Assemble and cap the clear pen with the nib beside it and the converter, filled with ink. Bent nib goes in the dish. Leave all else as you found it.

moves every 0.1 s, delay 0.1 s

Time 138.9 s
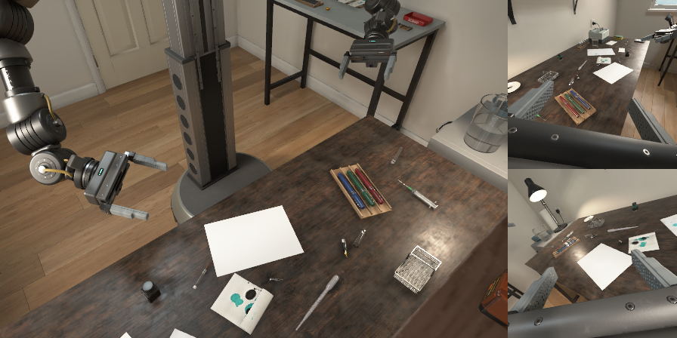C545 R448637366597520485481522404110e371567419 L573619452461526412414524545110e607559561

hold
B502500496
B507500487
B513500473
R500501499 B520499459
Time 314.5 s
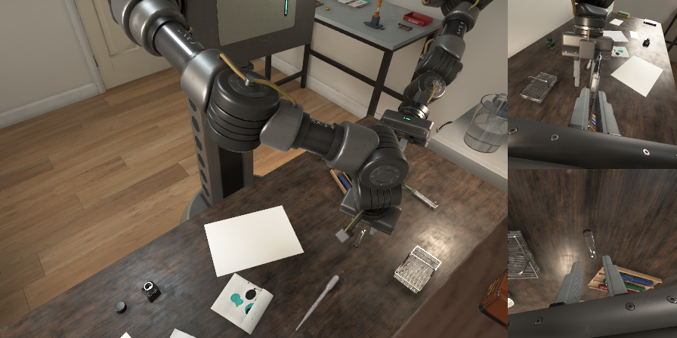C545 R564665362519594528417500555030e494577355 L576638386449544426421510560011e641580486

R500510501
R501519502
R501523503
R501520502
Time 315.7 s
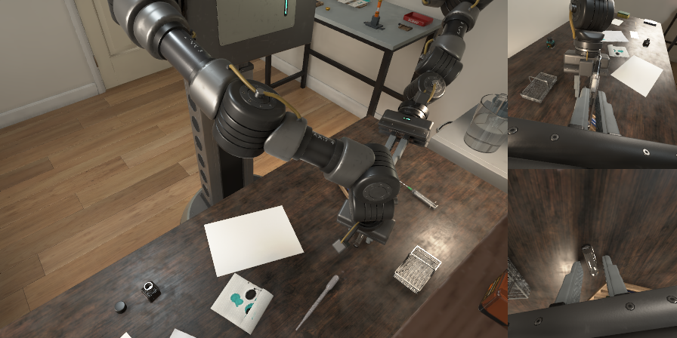C545 R565676364519594528417500555030e497584359 L575638386449544426421510560011e641580486

hold
R500500500
hold
R500500500
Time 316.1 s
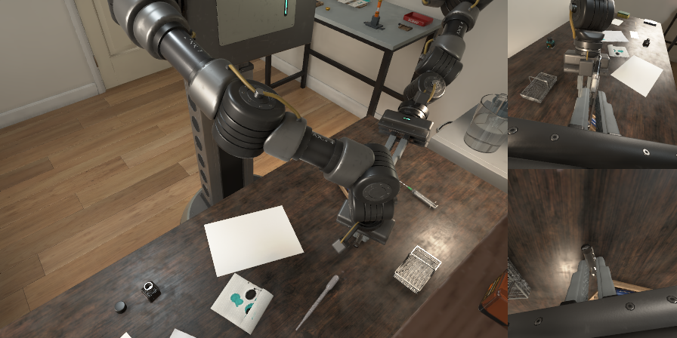C545 R565676363519594528417500556012e497584359 L575638386449544426421510560011e641580486

hold
hold
hold
R499488499 L499505499503500495500
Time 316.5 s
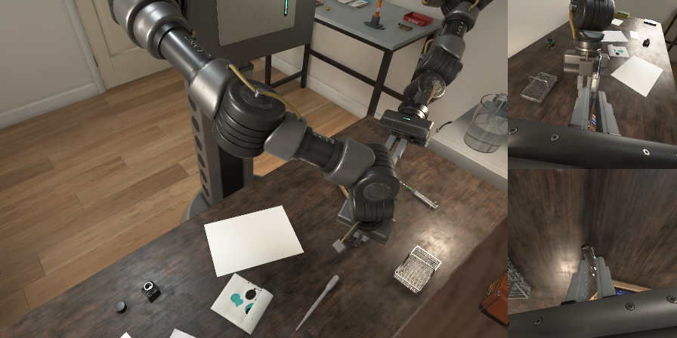C545 R565676363519594528417500555012e497584359 L575638386449544426421510560011e641580486

R497476497499500499500 L498511498506501490500
R493468495496503494500 L497513497509502486500
R489466495492505488500e448497465 L497514497512502483500
R483465494489507482500e434507464 L497513497512502482500
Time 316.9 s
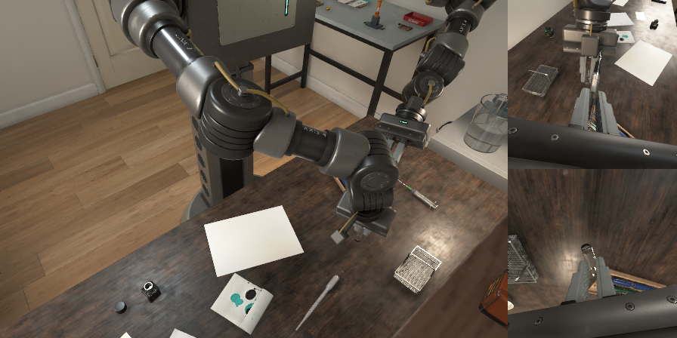C545 R562665362527594522419510558012e485580350 L575644386457560433425517564011e641576477

R475470493487509478500e422522471 L497512497511502484500
R470476495485510476500e418529479 L498513499511502486500
R482482505486510478500 L499511499509502488500
R499486516488508482500 L499509498507502490500
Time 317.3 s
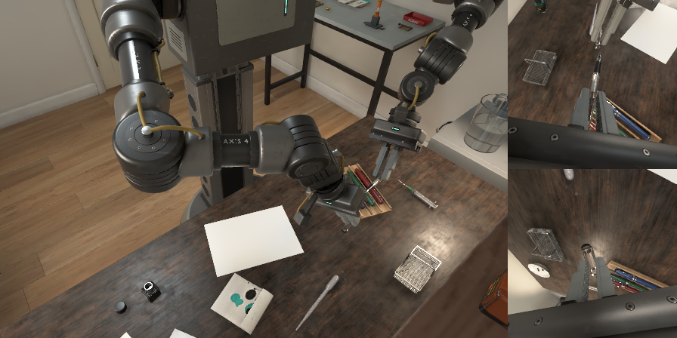C545 R552654360556583498436545562012e456589341 L574648384469576444431522569011e637569464

R511492521493505489500 L500507499
R514497518 L502503500502500498500
R510500511
hold
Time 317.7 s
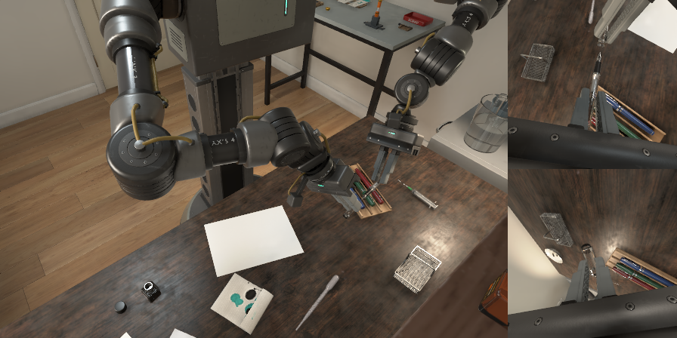C545 R557652367563577490443555562012e457593343 L574650384473580447432523570011e636567459

hold
hold
hold
R501500501
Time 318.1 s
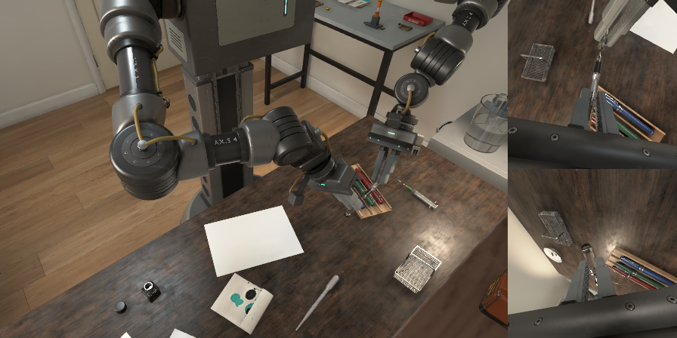C545 R557652367563577490443555562012e457593343 L574650384473580447432523570011e636567459

R503500503
R504500504499499500500
R504500504
R504499504
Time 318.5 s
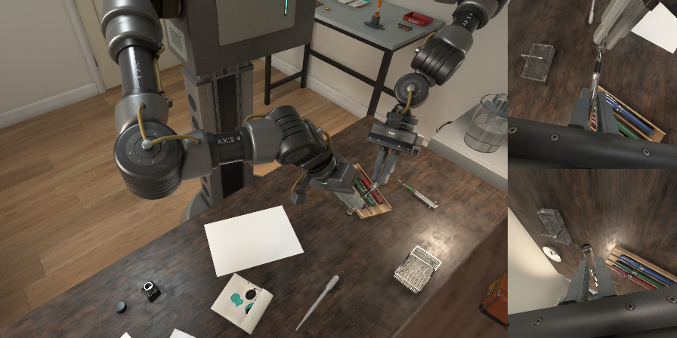C545 R558652368563577490443555561012e459594344 L574650384473580447432523570011e636567459

R504499505
R504499505
R504500505
R504500504
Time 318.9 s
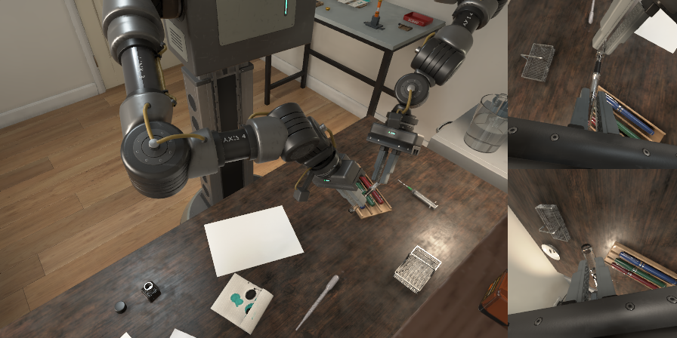C545 R560652370563577490443555561012e462594344 L574650384472580447432523570011e636567459

R504500505
R504499505
R504499505
R504499504
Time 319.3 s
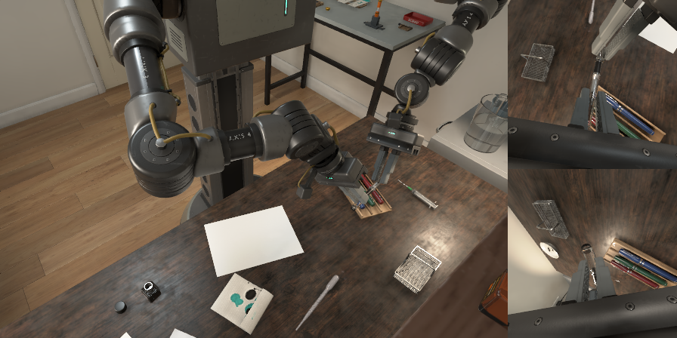C545 R562652372563577490443555561012e464594345 L574650384473580447432523570011e636567459

R505499505
R500500500500500500500 L500500500500500500500
hold
hold
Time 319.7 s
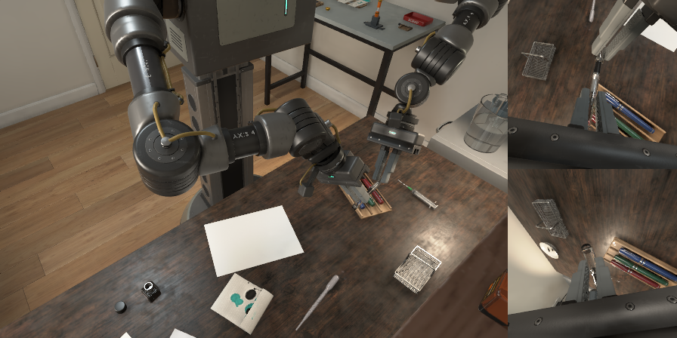C545 R562652372563577489443555561012e464594345 L574650385473580447432523570011e636567459

hold
R500499500
hold
hold
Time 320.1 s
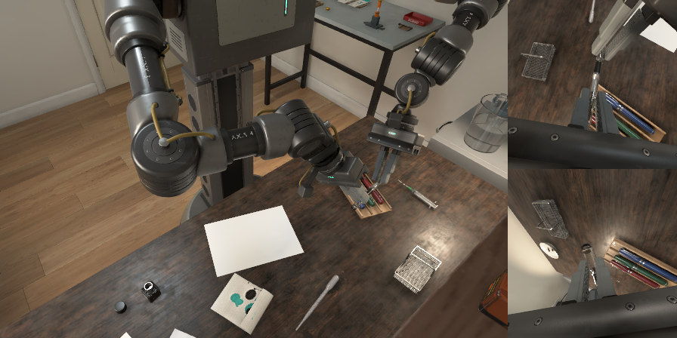C545 R562652372563577490443555561012e464594345 L574650384473580447432523570011e636567459

R500500501501500499500
R500501502
R501500502501500499500
R501498501
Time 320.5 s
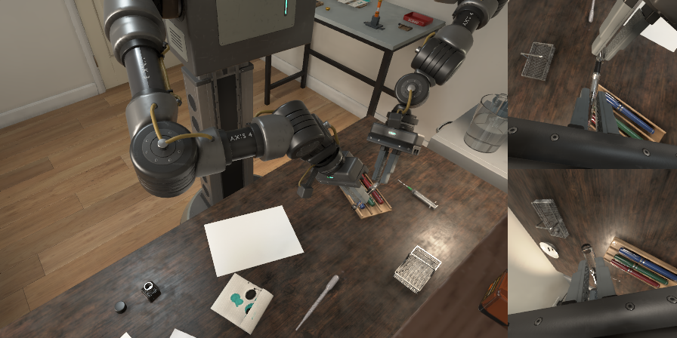C545 R562652372563577490443555562012e464595345 L574650385473581447432523570011e636567459

R502497500
R503498499
R502500499
R501502500
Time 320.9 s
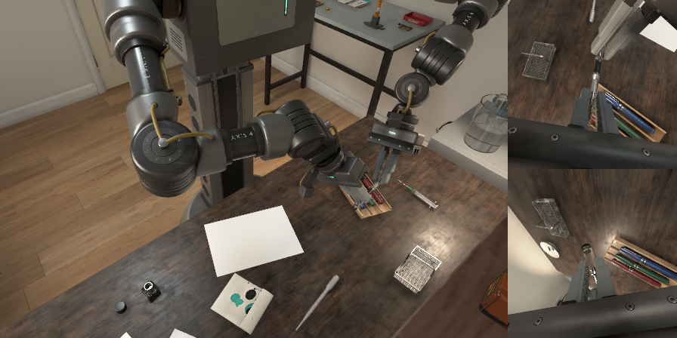C545 R563652372564577490443555562012e464594345 L575650385473581447432523570011e636567460

R500503501
R498501503
hold
R500499501
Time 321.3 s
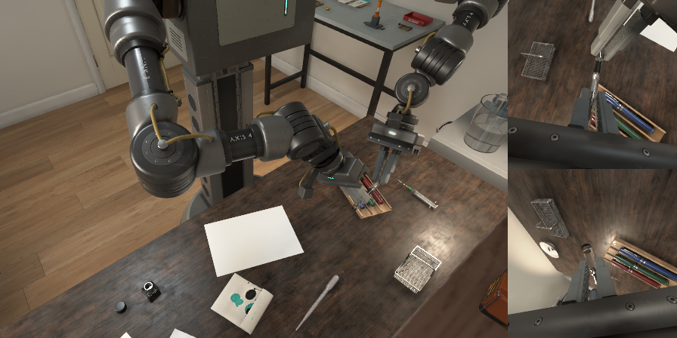C545 R562652372564576490444555562012e464595345 L574650385473580447433523570011e636567459

R501499499
hold
hold
hold
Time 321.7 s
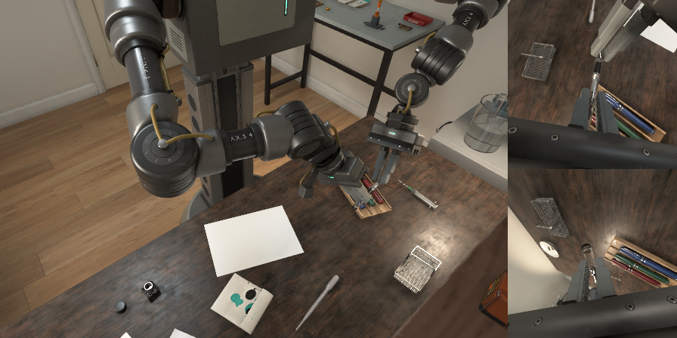C545 R562652372564576490443555562012e464595345 L574650384473580447432523570011e636567459

hold
R501500501
R503500503
R504500504
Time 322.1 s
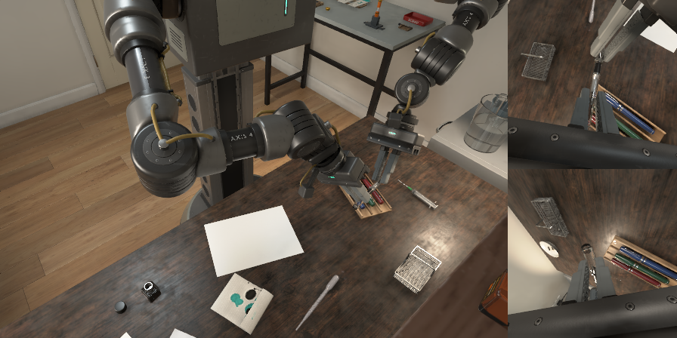C545 R563652373564576490443555562012e465595346 L574650384473580447432523570011e636567459

R504499504
R503499504
R503499503
R503500503
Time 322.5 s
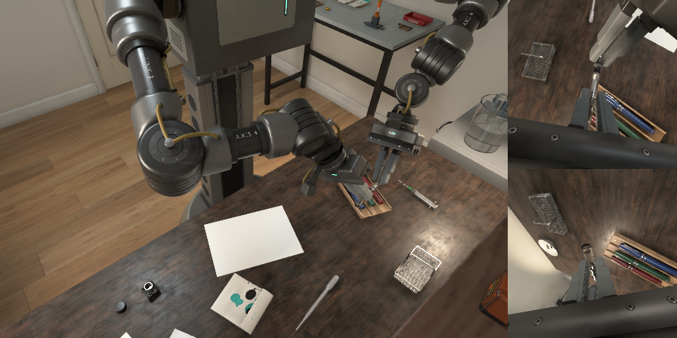C545 R564652374564577490443555562012e467595346 L574650384473580447432523570011e636567459

R503500503
R502500503
hold
hold
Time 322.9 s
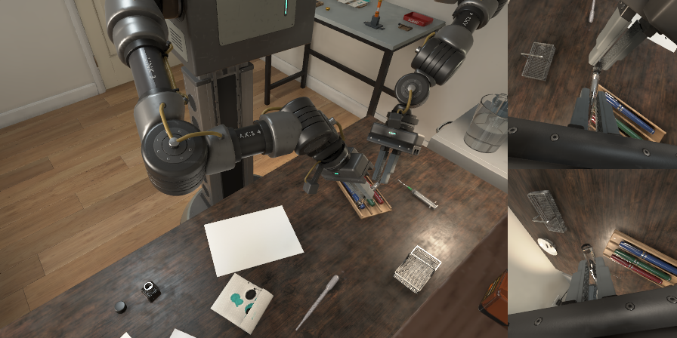C545 R565652375564577490444555562012e468595347 L574650385473580447432523570011e636567459

hold
R501499502
R502499503
R503499503
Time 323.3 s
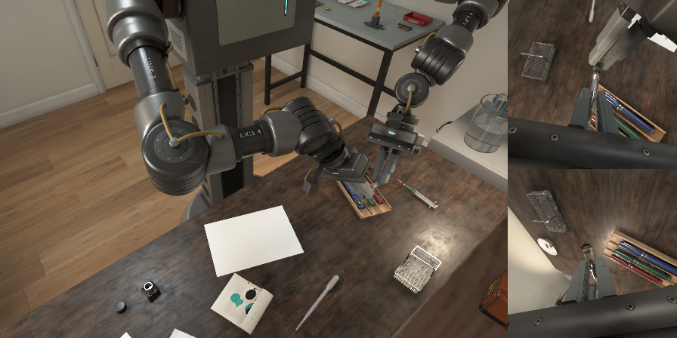C545 R565652375563577490444555562012e468595347 L575650385473581447432523570011e636567460

R504499504
R504499505
R504498505
R505498506
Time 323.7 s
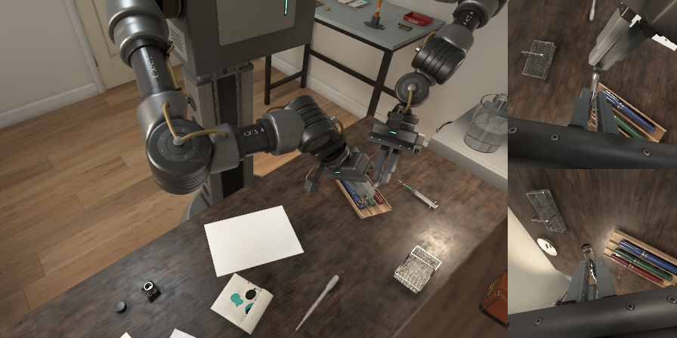C545 R566652376563577489444555562012e469595347 L575650385474581448432523570011e636567460

R505498506
R505498506
hold
hold
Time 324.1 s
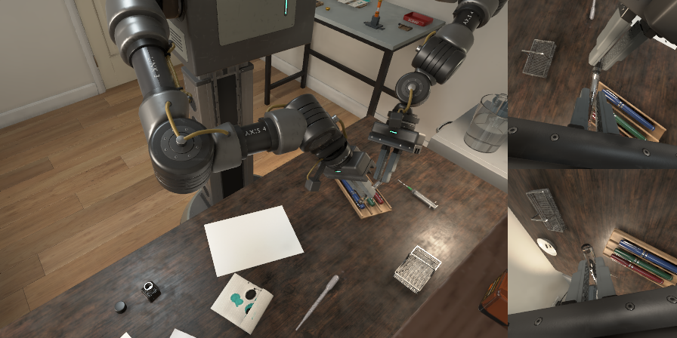C545 R566652376563577489443555562012e470595348 L576650385474581448432523570011e636567460

R505498507
R507498508
R508497509
R508497510
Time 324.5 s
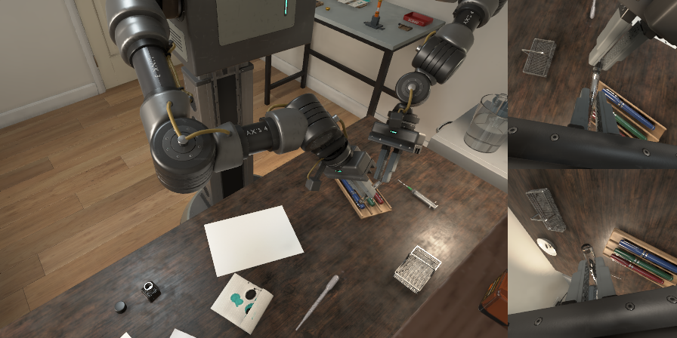C545 R567652376562577488443555562012e471595348 L576650386475582448432523570011e636567460

R508497510
R507497509
hold
hold
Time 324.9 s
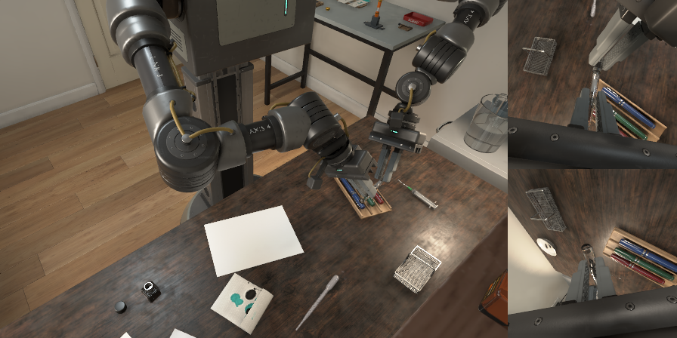C545 R567652377562578488443555562012e472595348 L576650386475582448432523570011e636566460

R508497510
R509497511
R510496513
R510496513
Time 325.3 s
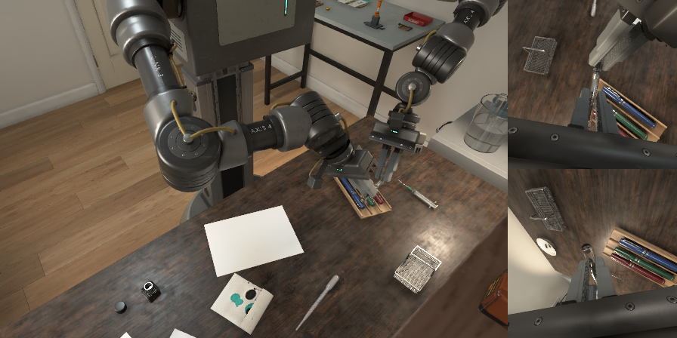C545 R568652377562578487443555562012e473595349 L577651386475582448432523570011e636566460

R510496513
hold
hold
hold
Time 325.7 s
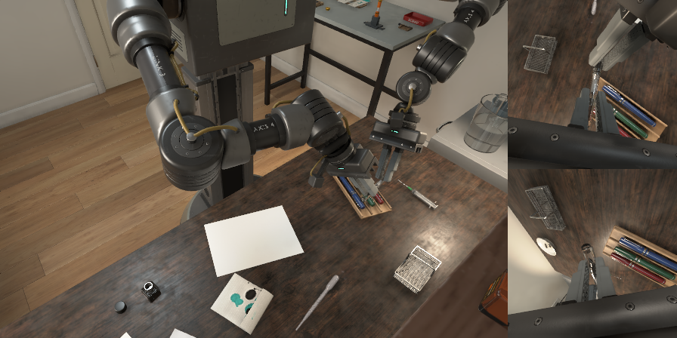C545 R568652377561578487443555561012e474595349 L577651387476582449432523570011e636566460

R506497509
R503497506
R501498503
R500498502
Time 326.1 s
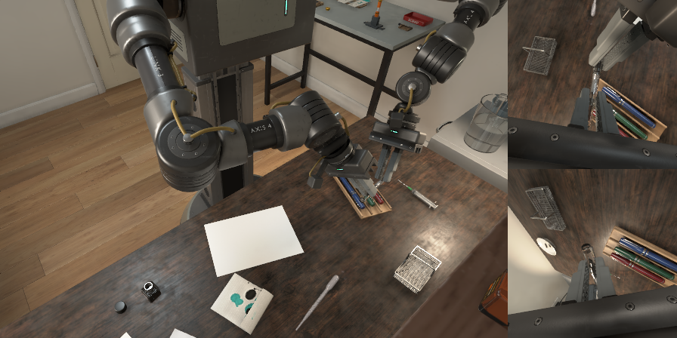C545 R567652377562577488443555561012e472595348 L576650386475582448432523570011e636566460

R499498500
R498499499
R496499497
R495500496
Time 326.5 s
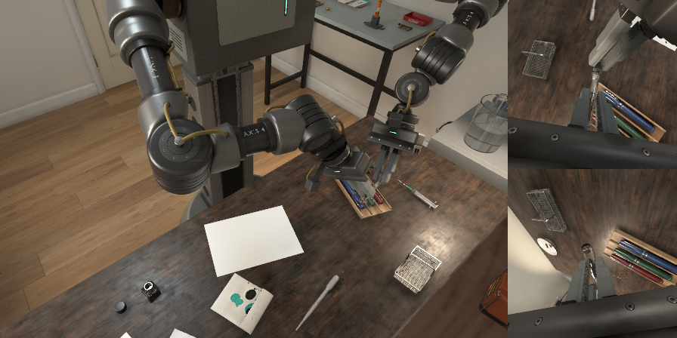C545 R566652375563577490443555562012e469595347 L575650385473581447432523570011e636567459

R496500497
hold
hold
hold
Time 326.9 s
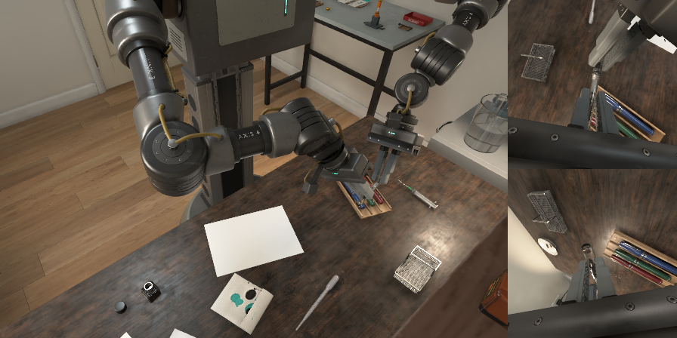C545 R565652375564576490444555562012e467596347 L574650384473580447432523570011e636567459

R500500500
R501500501500500500516
hold
R500499501
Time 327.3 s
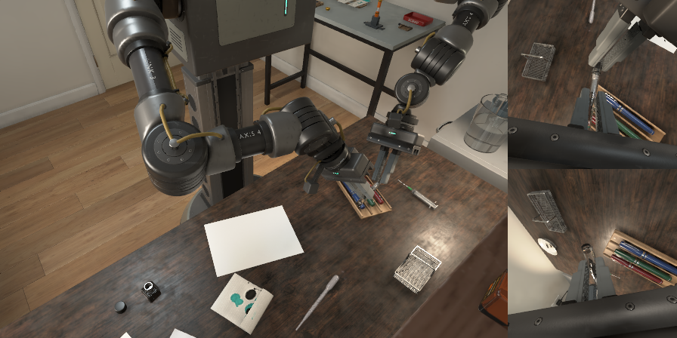C545 R565652375564576490444555562014e468596347 L574650384473580447432523570011e636567459

hold
hold
hold
hold
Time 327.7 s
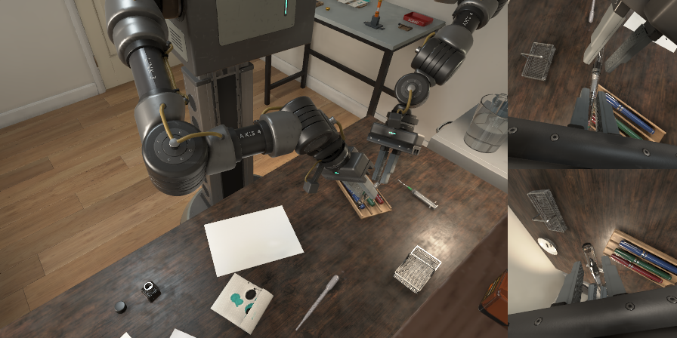C545 R565651375564576490444555562028e468596347 L574650384473580447432523570011e636567459

hold
L503488495
L506475490
L508459486
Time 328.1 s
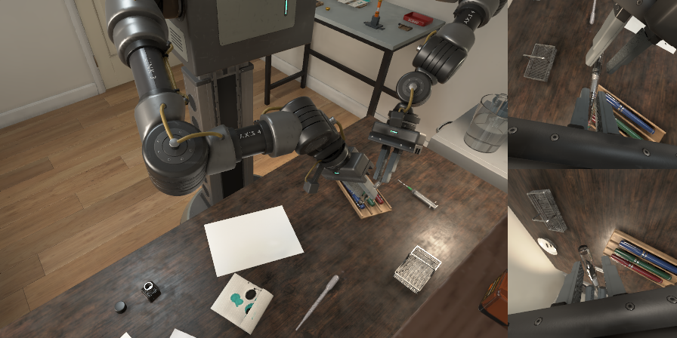C545 R566651375564576490444555562029e468596347 L575646383472581448433523571011e636564459

R498502501500499500500 L509448484
R497503503e500498499 L509440488e500458504
L505437494e500457509
L493442511e499460512
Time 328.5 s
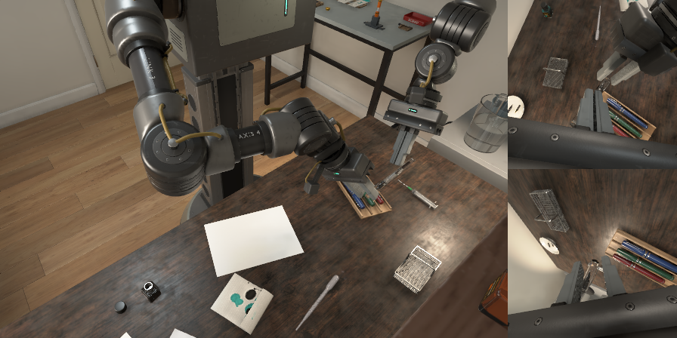C545 R565652375564576490444555561028e467595347 L578624379472581448433522571000e636548460

L485453524
L488474519
L495492507
hold
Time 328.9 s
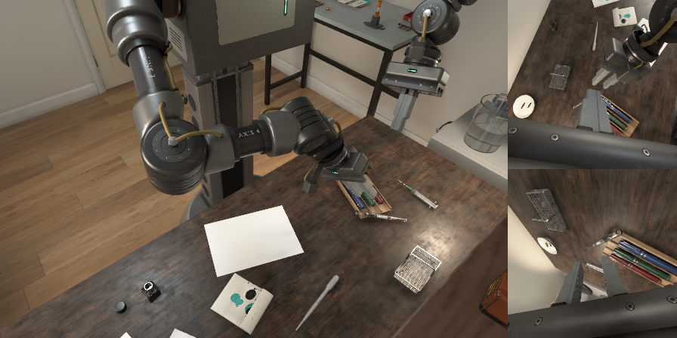C545 R565651375564576490444555561028e467595347 L573612386473580447432523570000e635539464

R501500499
hold
hold
R508500501504505501500 L508493498
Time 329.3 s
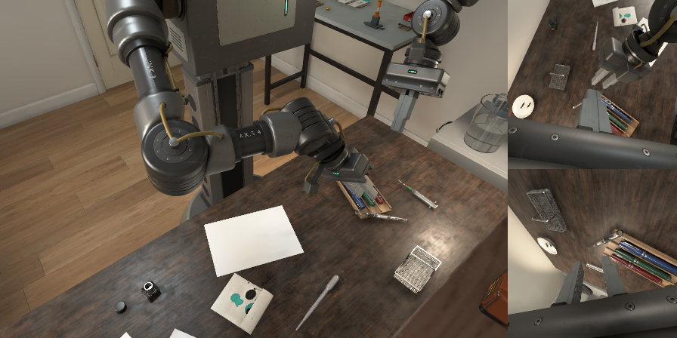C545 R565651375564576491443555561028e468595347 L574612386473580447432523570000e635540464

R517500501510511502493 L516486495500500500540
R525500501515518503500 L519484494500500500540
R528501501518523504500 L516487496500500500540
R529500502520526504500 L509492497500500500540
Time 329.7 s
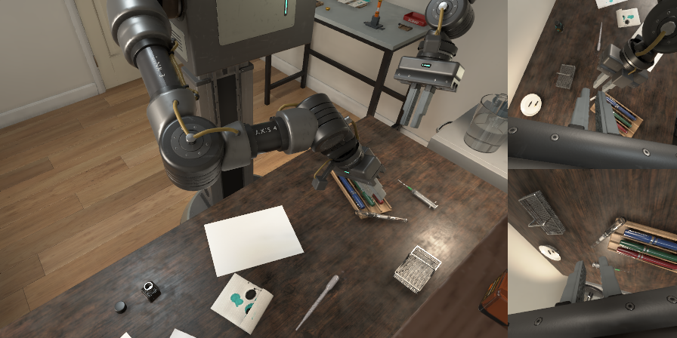C545 R574652375559580491458540581021e478595351 L580607384473580447432523570025e636537468

R527501502520527504500 L503496499
R525505501520527505500
R523511501519527505500
R517518500516525504500
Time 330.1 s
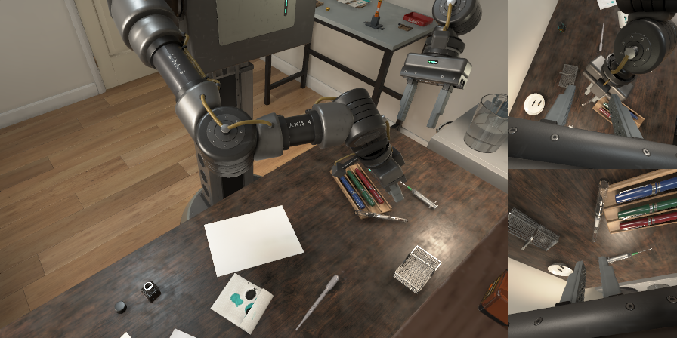C545 R585654376551586494491512599021e491596360 L581606383473580447432523570050e636537468

R510523500513521504500
R505523499507513502500
R503519499
R502511499
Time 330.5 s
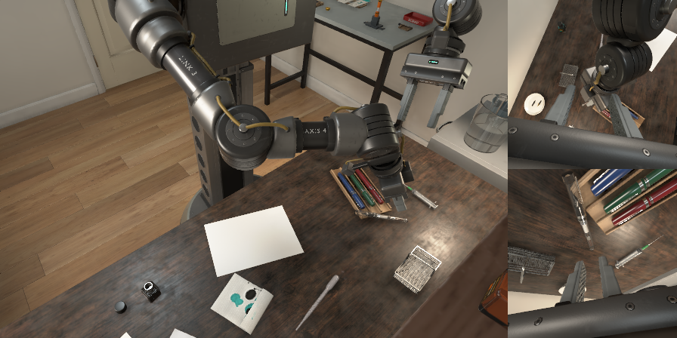C545 R588663375547588494512500599021e495601365 L581606383473580447432523570050e636537468

R501504500500500500500
hold
hold
hold
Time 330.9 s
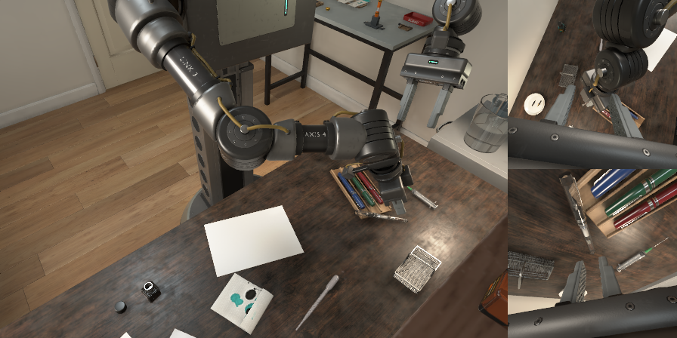C545 R588664376547588495512500599021e495601366 L581606383473580447432523570050e636537468

R501509500
R503519500
R504524501e502506506
R504520500
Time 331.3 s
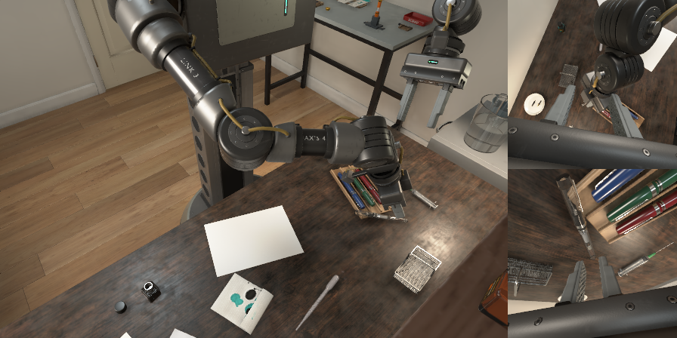C545 R589670376547588494512500599021e496603368 L581606383473580447432523570050e636537468

R503515500
R502511500
hold
R500502500
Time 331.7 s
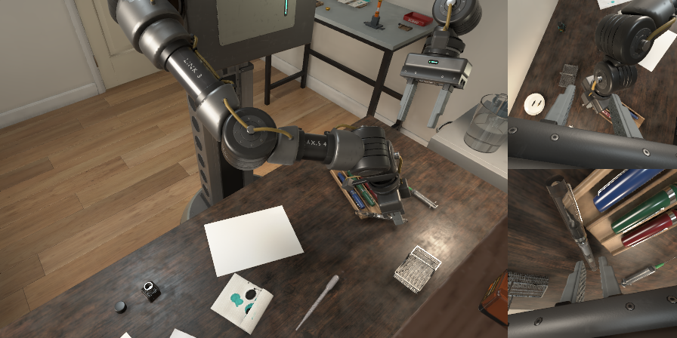C545 R590675375547588495511500599021e497604369 L581606383473580447432523570050e636537468

hold
hold
R500499500500500500479
hold
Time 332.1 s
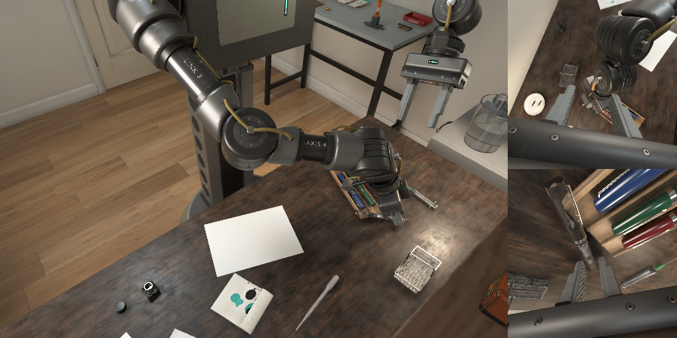C545 R590675375547588494511500599021e497605369 L581606383473580447432523570050e636537468

hold
hold
hold
hold
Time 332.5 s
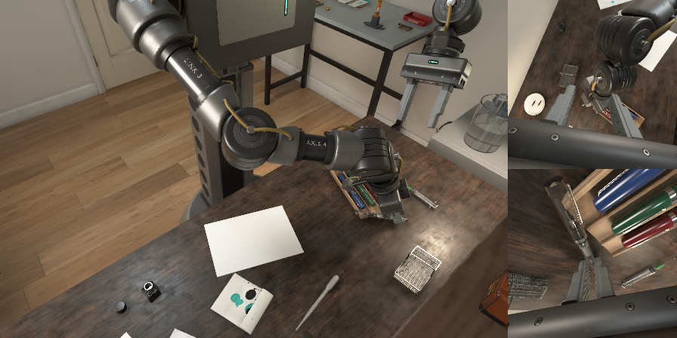C545 R590675376547588495511500599010e497604369 L581606383473580447432523570050e636537468

hold
hold
R499489500
R499477499
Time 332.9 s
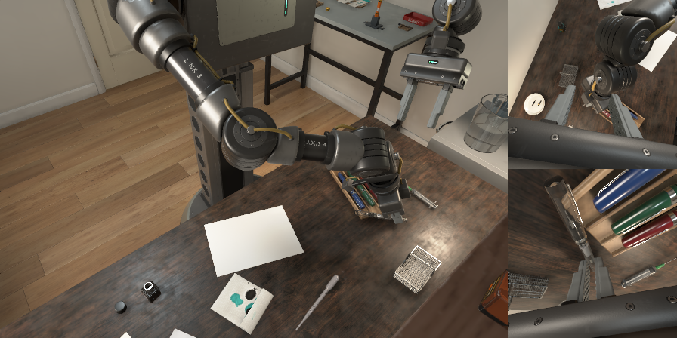C545 R590674376547588495512500599010e496604369 L581606383473580447432523570050e636537468

R498463497500499499500
R494458494500499498500
R483469483500499497500
R471487471500499496500
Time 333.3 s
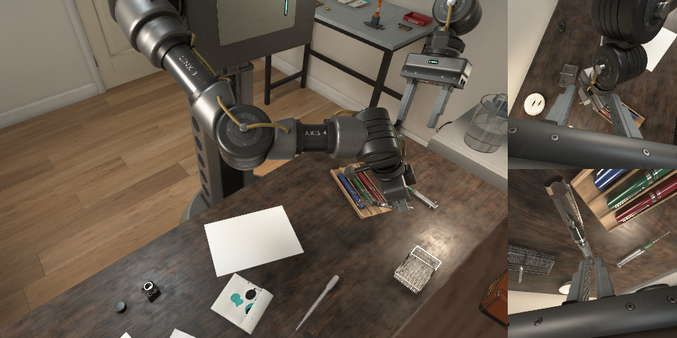C545 R587659373549587495510500599010e492599363 L581606384473580447432523570050e636537468

R465501463500498495500 L500500499
R464507461500498495500e451507474
R468515466500499496500
R475522474500499496500
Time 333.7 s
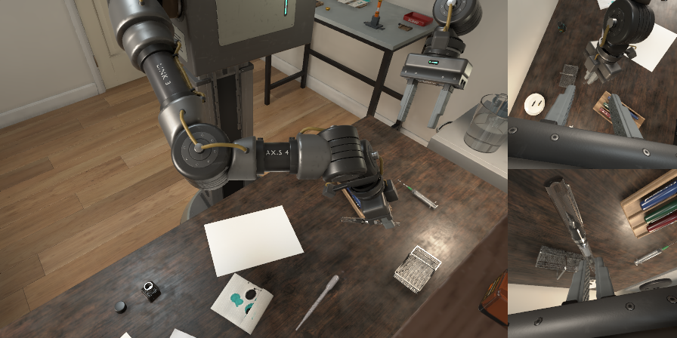C545 R573661358555583495509500600010e474603353 L581606383473580447432523570050e636537468

R485527486
R494527494499499498500
R500521499
R500515500
